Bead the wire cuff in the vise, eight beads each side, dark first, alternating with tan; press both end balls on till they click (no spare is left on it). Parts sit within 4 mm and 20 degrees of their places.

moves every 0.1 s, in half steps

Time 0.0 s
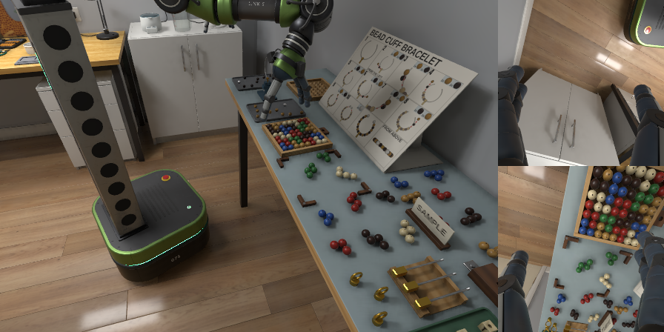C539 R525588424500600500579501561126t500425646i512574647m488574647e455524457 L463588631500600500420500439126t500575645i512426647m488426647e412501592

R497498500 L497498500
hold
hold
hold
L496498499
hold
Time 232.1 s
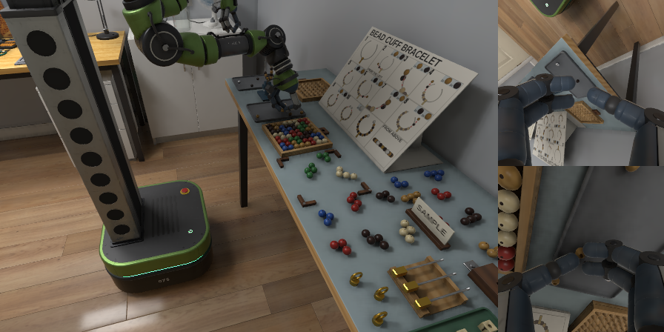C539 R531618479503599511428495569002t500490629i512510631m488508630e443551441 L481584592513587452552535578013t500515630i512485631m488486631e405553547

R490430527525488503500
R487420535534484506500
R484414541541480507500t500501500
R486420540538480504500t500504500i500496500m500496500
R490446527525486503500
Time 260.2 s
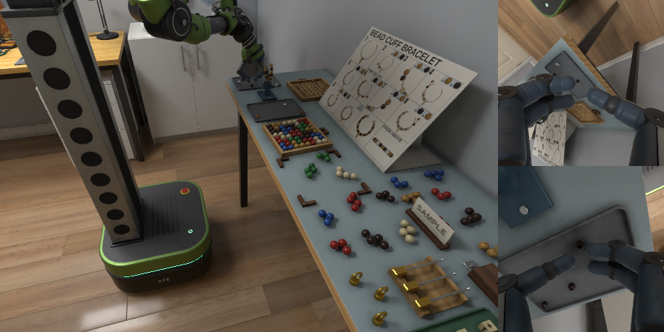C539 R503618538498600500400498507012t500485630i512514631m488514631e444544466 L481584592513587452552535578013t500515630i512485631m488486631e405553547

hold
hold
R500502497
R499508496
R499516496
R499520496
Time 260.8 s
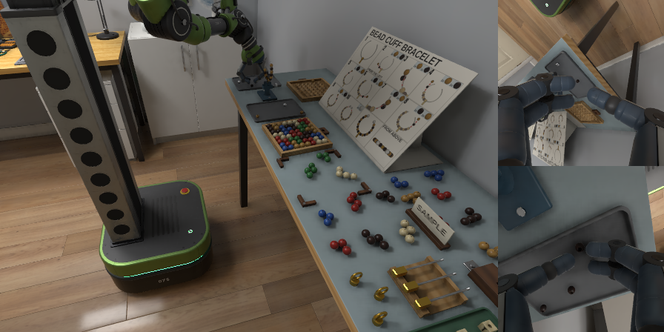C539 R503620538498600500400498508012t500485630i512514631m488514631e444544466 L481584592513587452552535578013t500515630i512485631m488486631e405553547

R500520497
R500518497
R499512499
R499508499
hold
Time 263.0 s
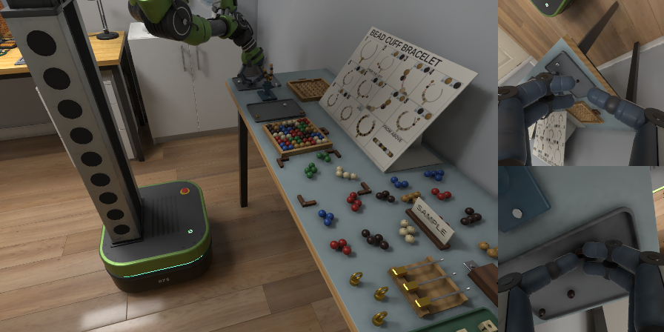C539 R503621538498600500400498507004t500489629i512511631m488509630e445544467 L481584592513587452552535578013t500515630i512485631m488486631e405553547

R500486497
hold
R499496499
hold
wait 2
R499490499
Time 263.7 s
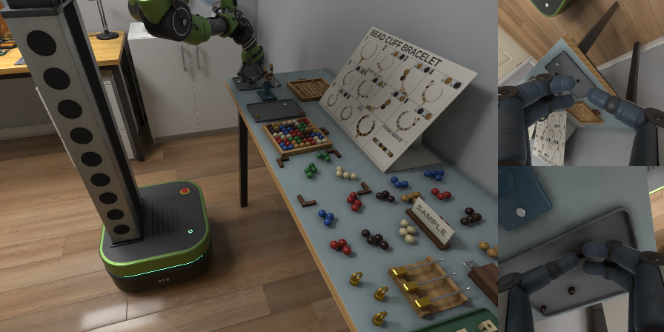C539 R503620538498600500400498507004t500489629i512511631m488509630e444544466 L481584592513587452552535578013t500515630i512485631m488486631e405553547

R500482500501500501500
R501464504506502503500
R503446508511504506500
R506422514518506510500
R510406516525508514500
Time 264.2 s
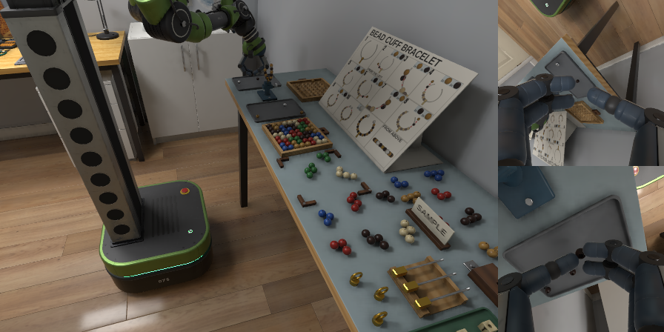C539 R504610540495600507401494509004t500489629i512511631m488509630e444545465 L481584592513587452552535578013t500515630i512485631m488486631e405553547

R517398506533508516500
R525398492535510518500
R535398470540510520500
R542398452541512521500
R545398441541510521500
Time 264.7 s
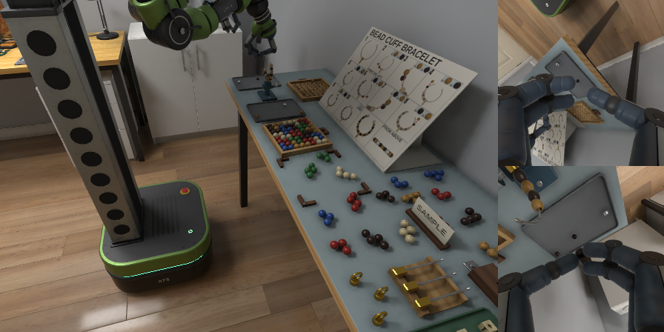C539 R510589537484593533403478513003t500489629i512511631m488509630e446547457 L481584592513587452552535578013t500515630i512485631m488486631e405553547

R544402439540510520500
R537420441538508518500
R530442445537508517500
R521472448534508517500
R517494452533508516500
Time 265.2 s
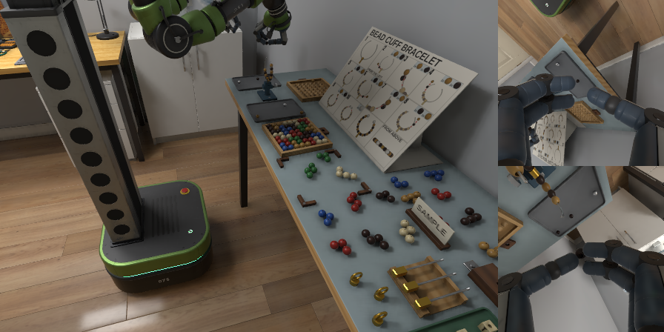C539 R517576527475579557408463511003t500489629i512511631m488509630e447549448 L481584592513587452552535578013t500515630i512485631m488486631e405553547

R511512455530508516500
R507522459528506514500
R503528466524506513500
R500530472520504511500
R499526479517504508500
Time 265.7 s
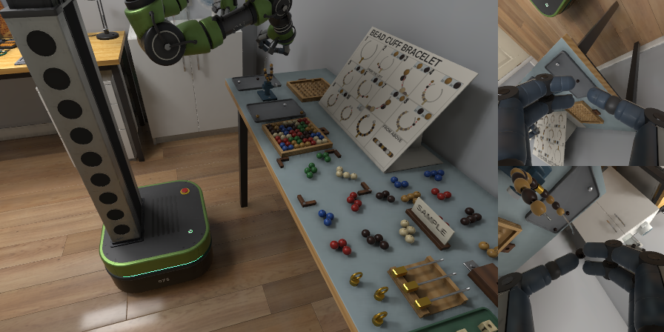C539 R518581520471565570412453508003t500489629i512511631m488509630e444551441 L481584592513587452552535578013t500515630i512485631m488486631e405553547

R499524484514504508500
R500518489510502504500
R499512493
R499508496504500501500
hold
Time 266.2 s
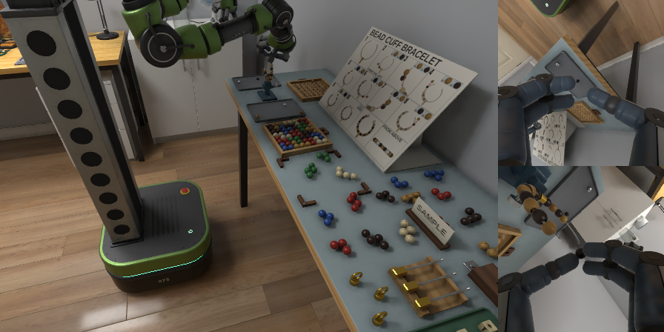C539 R518584519470560574414450506003t500489629i512511631m488509630e443551440 L481584592513587452552535578013t500515630i512485631m488486631e405553547

hold
hold
R497498500
R496500501
R496502504
R494506506
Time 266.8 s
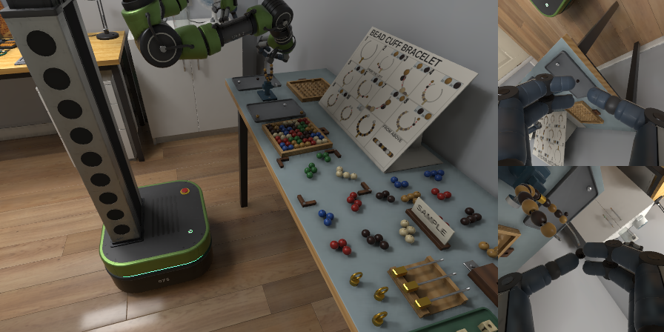C539 R518585519470559575414449505003t500489629i512511631m488509630e443551440 L481584592513587452552535578013t500515630i512485631m488486631e405553547

R496506507
R496508507
R496506507
R494506508
R494506508
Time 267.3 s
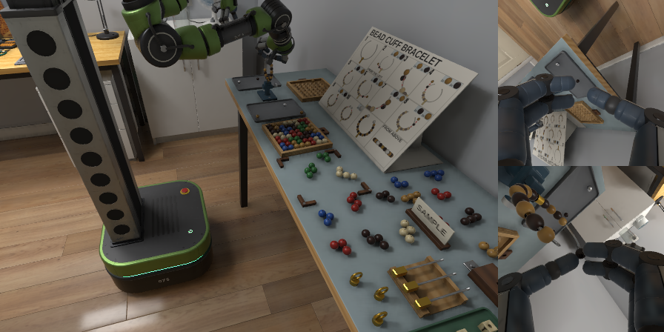C539 R517586521470559575414449505003t500489629i512511631m488509630e443551440 L481584592513587452552535578013t500515630i512485631m488486631e405553547

R494506508
R496506507
R497506508
R497506508
R497508508
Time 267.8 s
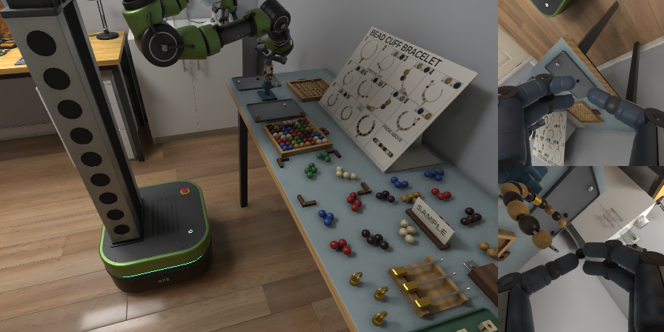C539 R517588523470559575414449505003t500489629i512511631m488509630e443551440 L481584592513587452552535578013t500515630i512485631m488486631e405553547

R496508507
R496506507
R496504504
Rt500501500i500498499
hold
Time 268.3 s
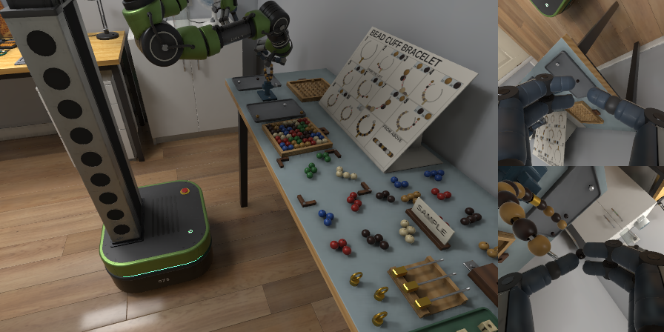C539 R516589524470559575414449505003t500489629i512511631m488509630e443551441 L481584592513587452552535578013t500515630i512485631m488486631e405553547

hold
hold
Ri500499500
Rt500499500i500501500m500501500
Rt500497500i500502500m500503500
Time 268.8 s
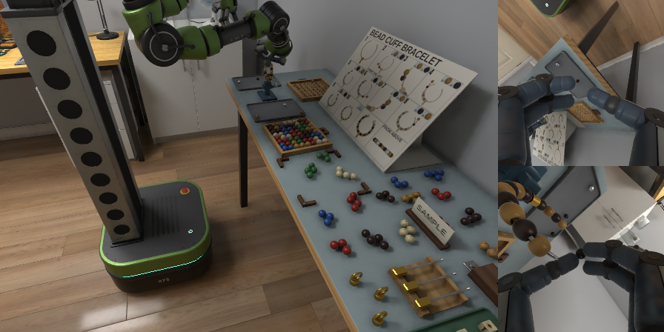C539 R516589524470559575414449505004t500489629i512511631m488509630e443551441 L481584592513587452552535578013t500515630i512485631m488486631e405553547

Rt500496500i500504500m500504500
Ri500503500m500505500
hold
hold
hold
R500494494
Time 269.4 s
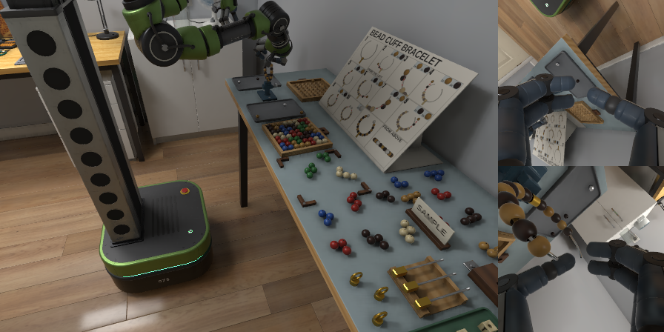C539 R516589524470559575414449505012t500485630i512514631m488514631e443551441 L481584592513587452552535578013t500515630i512485631m488486631e405553547

R503488486
R507474473497502500500
R513462462496506501500
R524448453490514501500
R530442448484524504500
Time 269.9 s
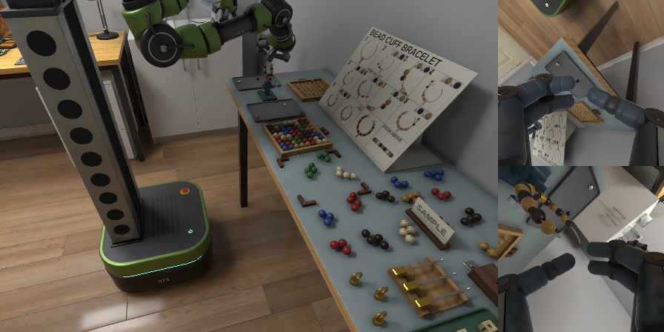C539 R519583518473562574415449511012t500485629i512514631m488514631e443551440 L481584592513587452552535578013t500515630i512485631m488486631e405553547

R530448442477532506500
R524462436475538508500
R513490431472540508500
R500518426472542508500
R492544424472544506500
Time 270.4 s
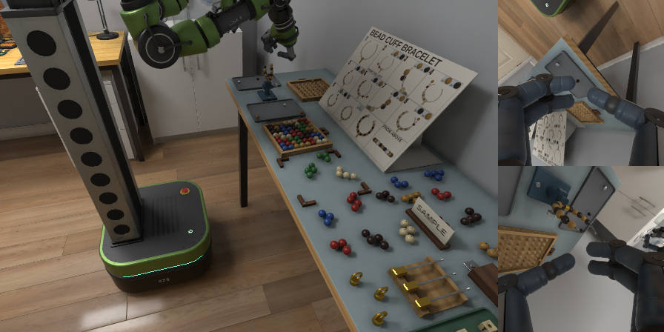C539 R523580505488573567425450542012t500485630i512514631m488514631e442552439 L481584592513587452552535578013t500515630i512485631m488486631e405553547

R487560425473544504500
R486566429473544504500
R486568435473542504500
R484568439472542506500
R483566446470542507500
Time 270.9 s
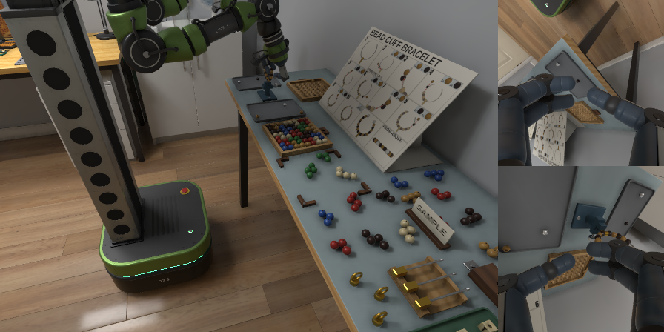C539 R521593491504585553444458571012t500485630i512514631m488514631e434553435 L481584592513587452552535578013t500515630i512485631m488486631e405553547

R479562451470542510500
R477556455470542510500
R475552458470542513500
R473550459470542513500
R472548463470542513500
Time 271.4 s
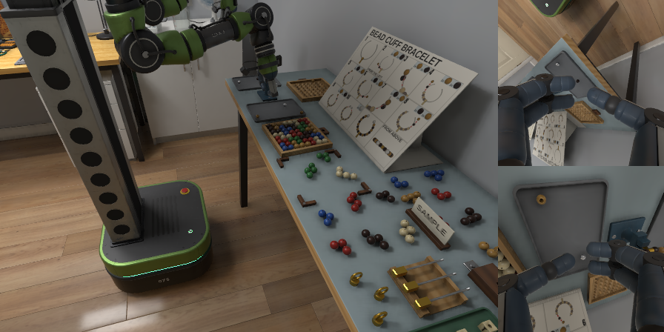C539 R517605482510594532471472591012t500485630i512514631m488514631e432553435 L481584592513587452552535578013t500515630i512485631m488486631e405553547

R472548463470540510500
R473544467472538508500
R473540470475534508500
R476534476477530508500
R479530479480526506500
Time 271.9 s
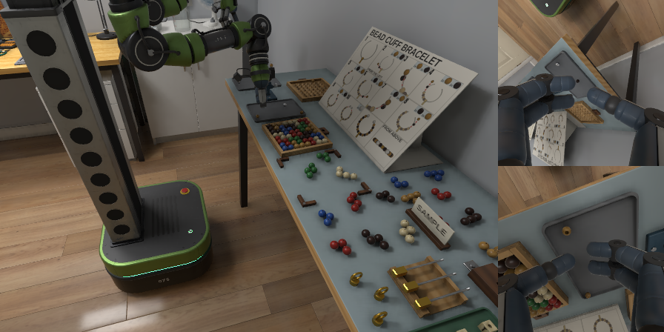C539 R512614475510599512496488599012t500485630i512514631m488514631e434553437 L481584592513587452552535578013t500515630i512485631m488486631e405553547

R483526480484522504500
R486522486486518503500
R490516490492512503500
R493512493493508501500
hold
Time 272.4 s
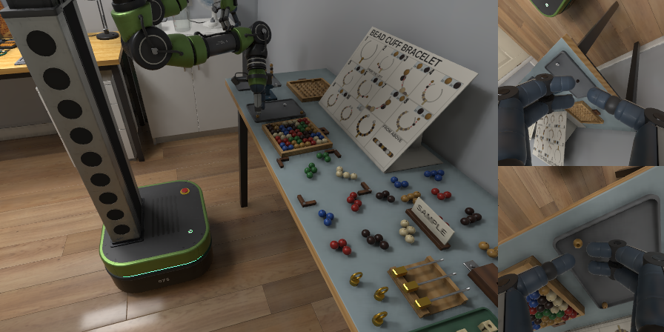C539 R509618473509600503507496600012t500485630i512514631m488514631e436553439 L481584592513587452552535578013t500515630i512485631m488486631e405553547

hold
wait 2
R499504499
R499510499
R499516499
R499520496
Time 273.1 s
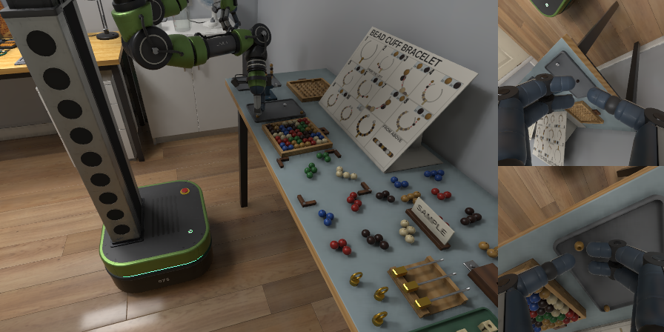C539 R509619473509600503507497600012t500485630i512514631m488514631e436553439 L481584592513587452552535578013t500515630i512485631m488486631e405553547

R499520496
R497518497
R499514499
hold
R499504499
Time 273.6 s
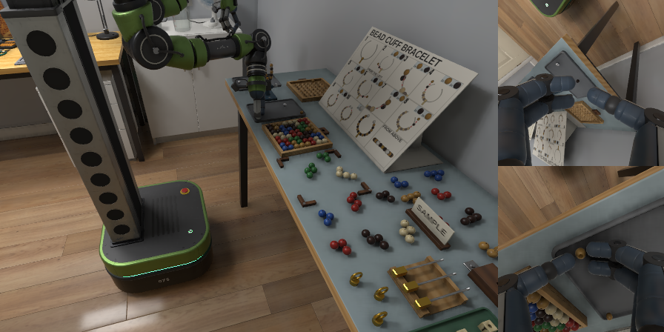C539 R509623473509600503507497600012t500485629i512514631m488514631e436552439 L481584592513587452552535578013t500515630i512485631m488486631e405553547

hold
Rt500499500
hold
hold
R499498499
R500496500t500499501
R500498500
R500500500
R499502499
hold
Rt500501500
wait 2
Rt500505500i500494500m500495500
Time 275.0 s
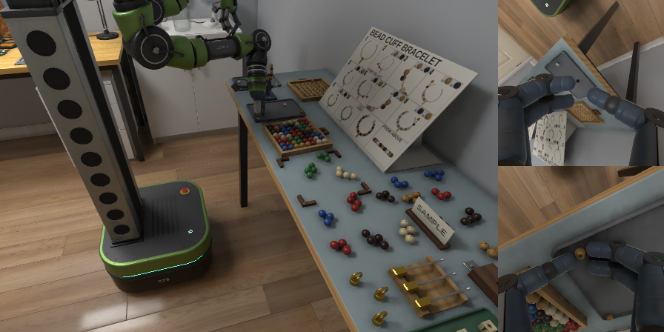C539 R509623473509600502507497600012t500485629i512514631m488514631e436552439 L481584592513587452552535578013t500515630i512485631m488486631e405553547

hold
Rt500505500m500495500
Rt500499500i500499499m500495500
Ri500500499m500495500
R499500499m500495500
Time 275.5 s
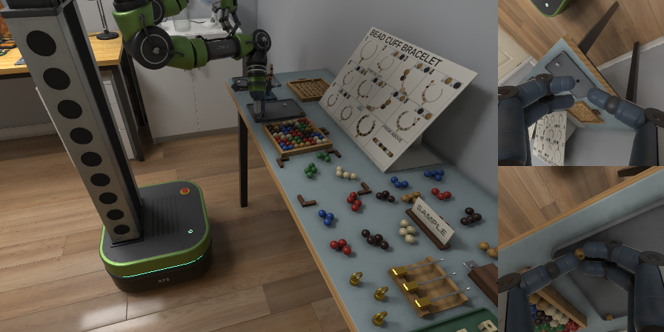C539 R509623473509600503507497600003t500488629i512511631m488507631e436552439 L481584592513587452552535578013t500515630i512485631m488486631e405553547

Rt500502500i500498500m500501500
Rt500502500
hold
Ri500498499
R499498499
hold
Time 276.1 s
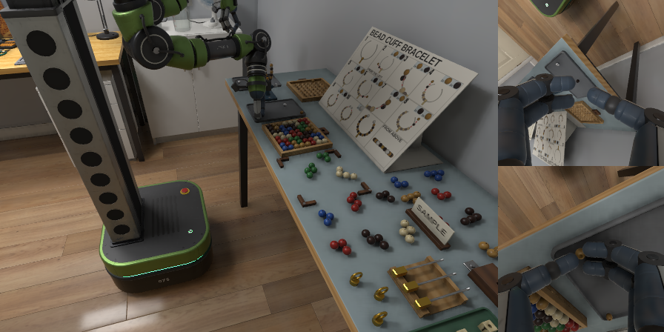C539 R509623473509600503507497600003t500489629i512510631m488508631e436552439 L481584592513587452552535578013t500515630i512485631m488486631e405553547

R499492499
R499486499
R499480499
R499480499
R499484499
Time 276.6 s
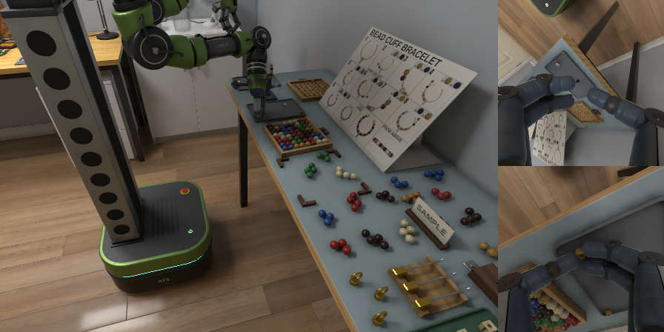C539 R509620473509600503507497600003t500489629i512510631m488508631e436553439 L481584592513587452552535578013t500515630i512485631m488486631e405553547

hold
hold
R499498499
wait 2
R500498500501498501500
R501498499504496501500
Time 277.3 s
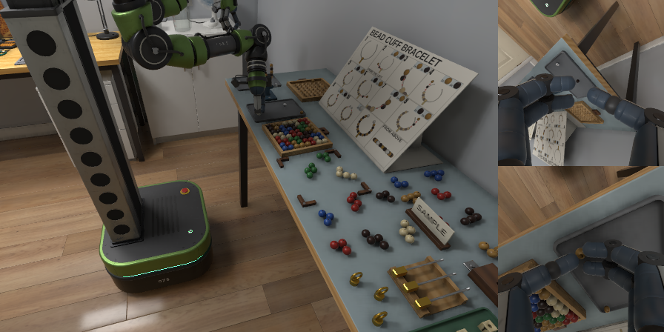C539 R509619473509600503507497600003t500489629i512510631m488508631e436553439 L481584592513587452552535578013t500515630i512485631m488486631e405553547

R504496499508490503500
R506496500510484504500
R508494503514476506500
R511492503518470504500
R514490503524464504500
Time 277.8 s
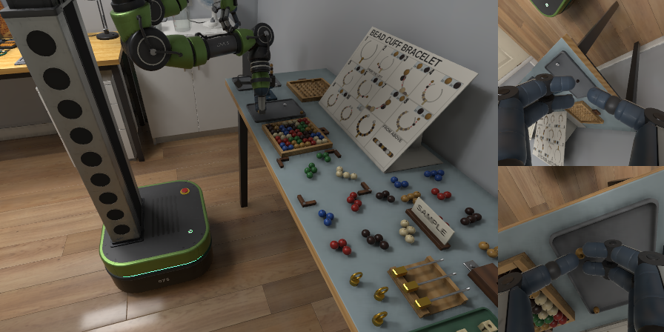C539 R511618473504599513493488599003t500489629i512510631m488508631e435553438 L481584592513587452552535578013t500515630i512485631m488486631e405553547

R516490504527460504500
R518490504528458503500
R518490504530458501500
R517490503531460500500
R517490503531460497500
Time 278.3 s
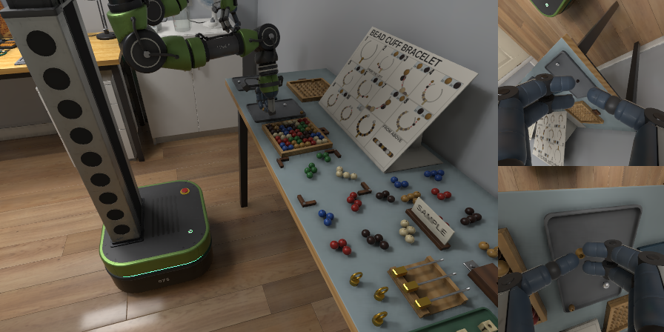C539 R515617475495594532466468588003t500489629i512510631m488508631e434553435 L481584592513587452552535578013t500515630i512485631m488486631e405553547

R517490503533460496500
R518490504533460493500
R517490506533460493500
R517490506534462492500
R517490506535464490500
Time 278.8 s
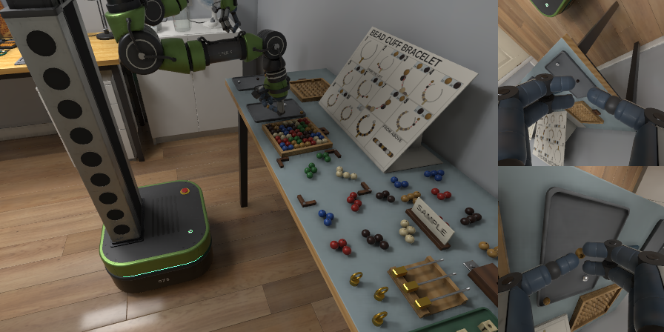C539 R518615477486585551443452566003t500489629i512510631m488508631e433553433 L481584592513587452552535578013t500515630i512485631m488486631e405553547

R518490504537466489500
R518490504537466486500
R518490504537466486500
R518492504538468484500
R518492504538470484500
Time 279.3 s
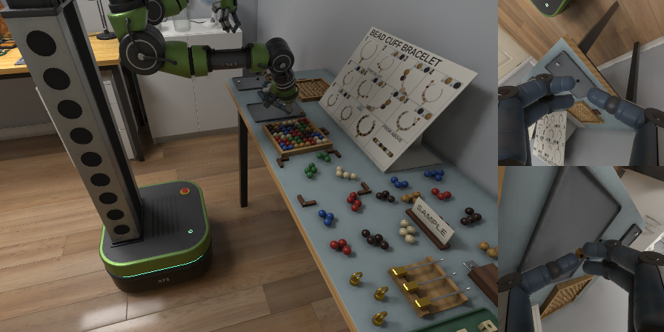C539 R522613479479571567426444536003t500489629i512510631m488508631e436553432 L481584592513587452552535578013t500515630i512485631m488486631e405553547

R517490506538472484500
R514484508537474483500
R514462517534478483500
R513442530530482484500
R507418544523488489500
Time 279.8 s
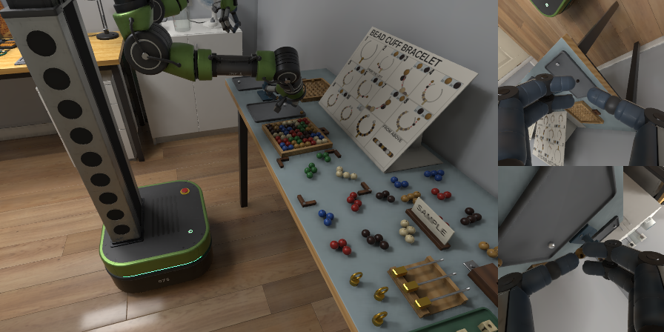C539 R525606482474556578416447510003t500489629i512510631m488508631e440552431 L481584592513587452552535578013t500515630i512485631m488486631e405553547

R504406555514492494500
R499400564
R496400569
R492404576
R487414583
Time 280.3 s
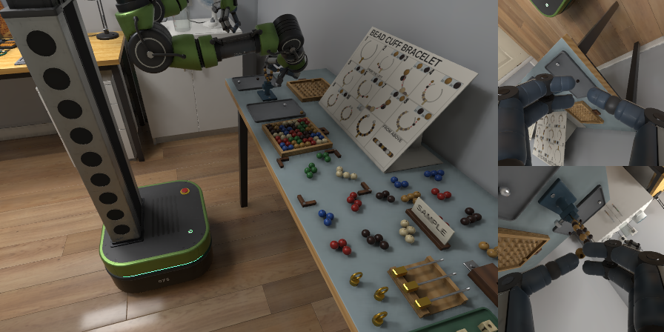C539 R525587496473554580415448506003t500489629i512510631m488508631e440552433 L481584592513587452552535578013t500515630i512485631m488486631e405553547

R482432589501498499500
R475454591
R470482583
R472502574
R476516558503500500500
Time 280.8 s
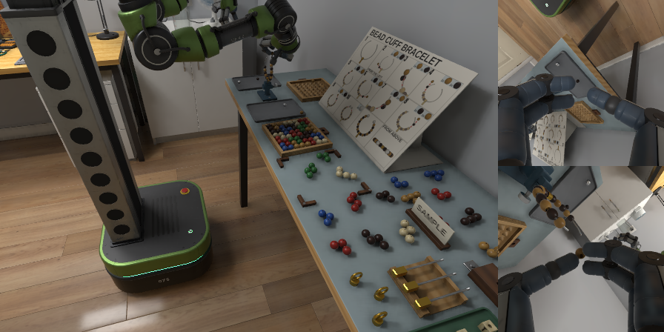C539 R520581513472554580414449505003t500489629i512510631m488508631e441552437 L481584592513587452552535578013t500515630i512485631m488486631e405553547

R480522545
R484520530
R490514518
R494508508
R497502503
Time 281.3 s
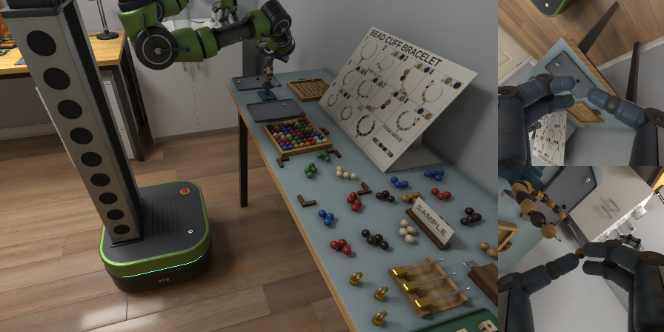C539 R518584519472553580414449504003t500489629i512510631m488508631e440552438 L481584592513587452552535578013t500515630i512485631m488486631e405553547

hold
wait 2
R497502500
R496504504
R494506506
R496506507
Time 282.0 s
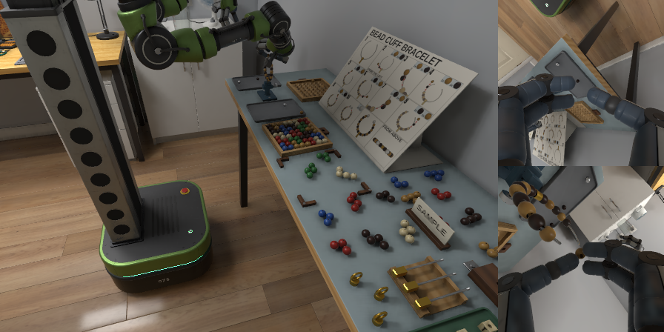C539 R518585520472553580414449504003t500489629i512510631m488508631e440552438 L481584592513587452552535578013t500515630i512485631m488486631e405553547

R496506507
R496508507
R494506508
R494506508
R496506507
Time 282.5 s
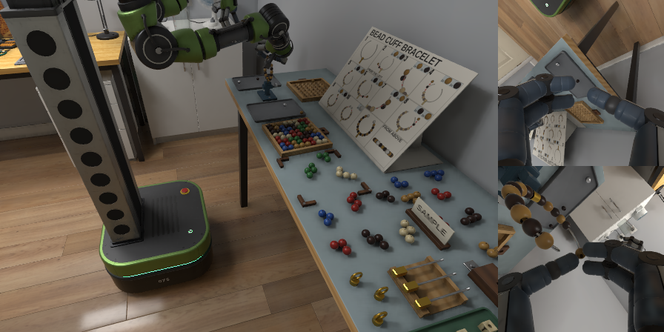C539 R517586522472553580414449504003t500489629i512510631m488508631e440552438 L481584592513587452552535578013t500515630i512485631m488486631e405553547

R496506507
R497506508
R497506508
R497508508
R496508507
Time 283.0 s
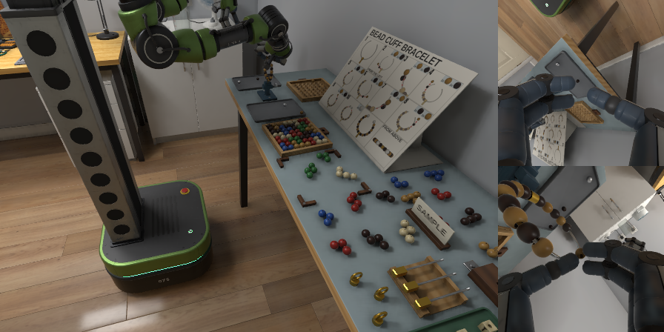C539 R517588524472553580414449504003t500489629i512510631m488508631e440552439 L481584592513587452552535578013t500515630i512485631m488486631e405553547

R496506507
R496504504
hold
hold
R499500499
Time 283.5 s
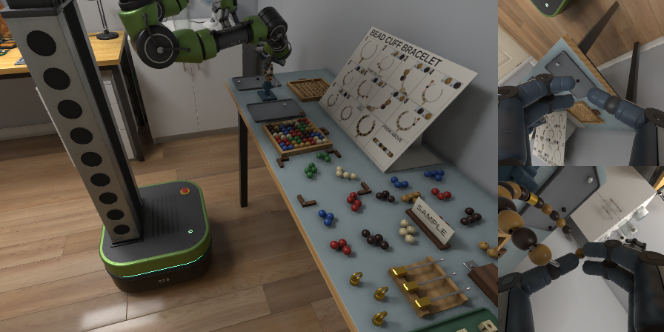C539 R516589525472553580414449504003t500489629i512510631m488508631e440552439 L481584592513587452552535578013t500515630i512485631m488486631e405553547

hold
hold
Ri500499500
Rt500499500i500499500
Rt500498500i500502500m500502500
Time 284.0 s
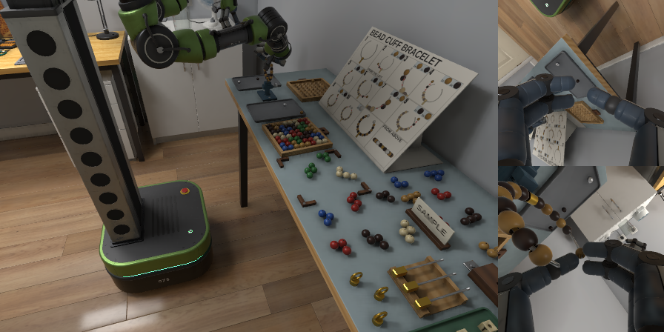C539 R516589525472553580414449504003t500489629i512510632m488508631e440552439 L481584592513587452552535578013t500515630i512485631m488486631e405553547

Rt500497500i500503500m500503500
Rt500496500i500505500m500505500
Ri500503499m500505500
hold
hold
R499496496
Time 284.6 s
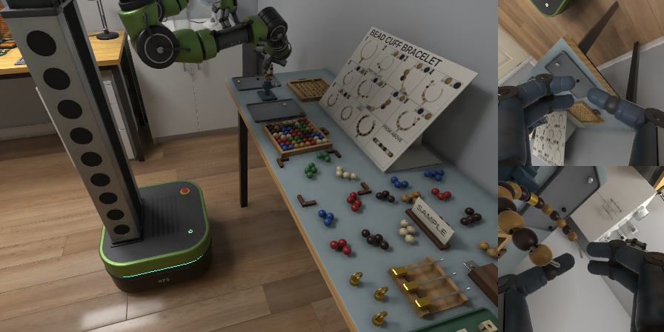C539 R516589525472553580414449504013t500484629i512514631m488514631e440552439 L481584592513587452552535578013t500515630i512485631m488486631e405553547

R500492492
R503482480499498499500
R507470470497498497500
R508458472493494493500
R507450482487488487500
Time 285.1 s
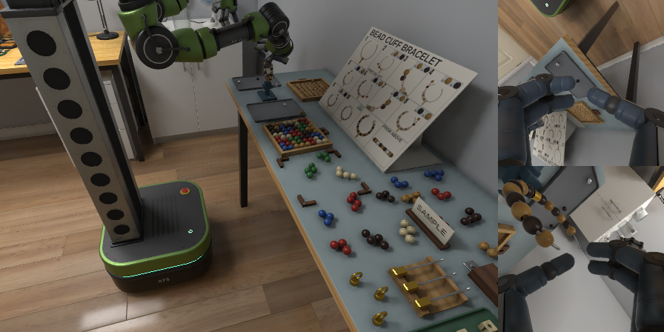C539 R517585521472554579413450504013t500484629i512514631m488514631e440552438 L481584592513587452552535578013t500515630i512485631m488486631e405553547

R506446497480482480500
R504448513475476475500
R501454524470472473500
R499462533470470473500
R494478542470470473500
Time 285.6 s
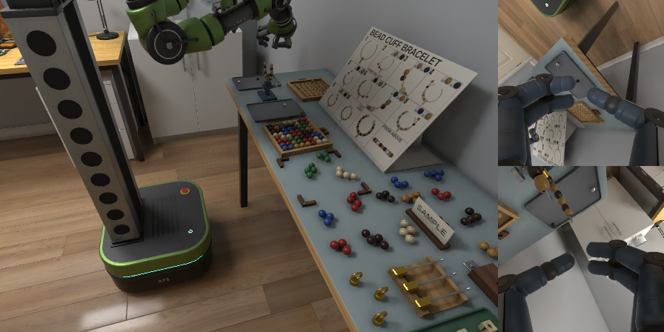C539 R518576523471571564406465497013t500484629i512514631m488514631e446550443 L481584592513587452552535578013t500515630i512485631m488486631e405553547

R489500554469470475500
R482528566469470475500
R476556583470470476500
R473578595470470476500
R470590600470472476500
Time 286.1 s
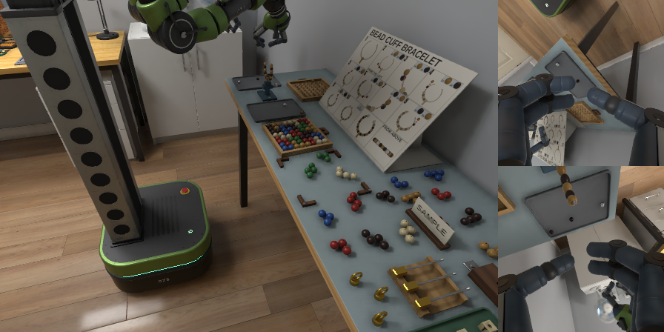C539 R515583537474587541404479482013t500484629i512514631m488515631e450547454 L481584592513587452552535578013t500515630i512485631m488486631e405553547

R472590599472472475500
R475588591473472473500
R477584574473472473500
R479580552475474475500
R482576533477476477500
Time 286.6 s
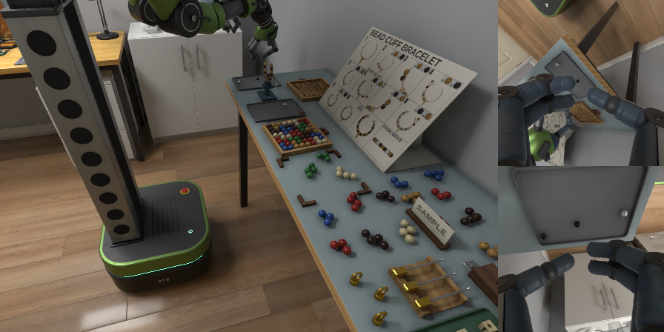C539 R511601554484597518406490466013t500484629i512514631m488515631e452541468 L481584592513587452552535578013t500515630i512485631m488486631e405553547

R484574518483480480500
R489570508487484484500
R492562503492490489500
R494548500
R496534499
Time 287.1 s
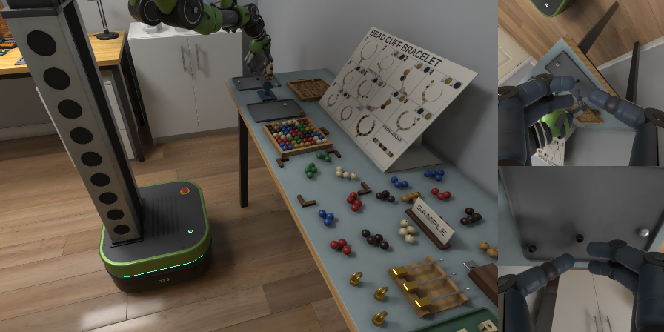C539 R509615556492599506410496457013t500484629i512514631m488515631e452538474 L481584592513587452552535578013t500515630i512485631m488486631e405553547

R499518499
hold
R499502499
hold
hold
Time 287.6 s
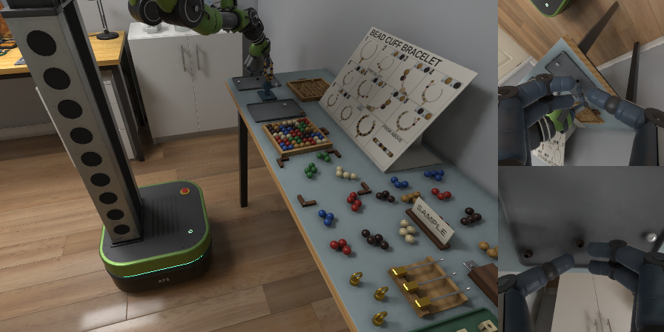C539 R509618556493600507410496457013t500484629i512514631m488515631e452537475 L481584592513587452552535578013t500515630i512485631m488486631e405553547

hold
R499502496
R499508496
R497516494
R499520496
R499518496
